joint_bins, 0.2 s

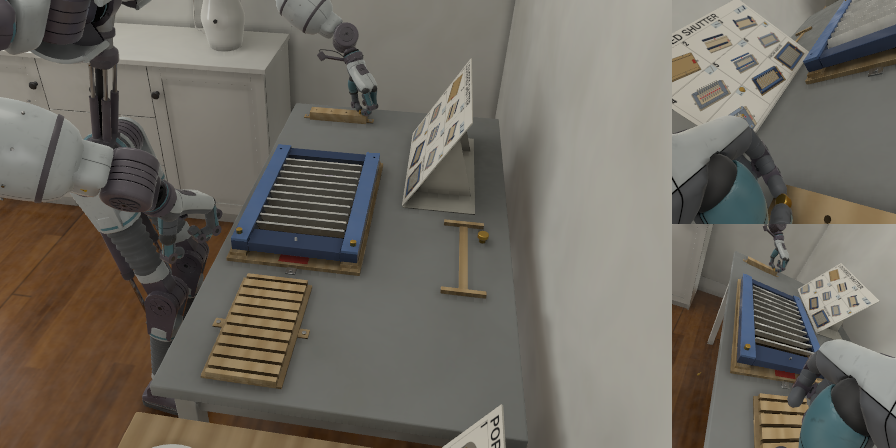R joints 73 107 -91 127 116 -40 -63, 336 -452 991, 0 0 -100, 47 88 0, 29, tips 24 24 134, 24 93 136, 9 55 93. L joints 41 79 -63 91 124 -30 -67, 545 522 826, 6 -5 -100, -70 71 -8, 1, tips 24 -41 132, 27 -70 134, 9 -54 89. Torso joints 555. Base. Camera 757 -1329 1736, -13 80 -59, 99 16 0

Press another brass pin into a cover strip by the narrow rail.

128 128 128 128 128 128 128 63 128 128 128 128 128 128 128 128 128 129 130 129 131 127 127 131 0 128 128 128 128 128 128 128 128 126 128 128 128 128
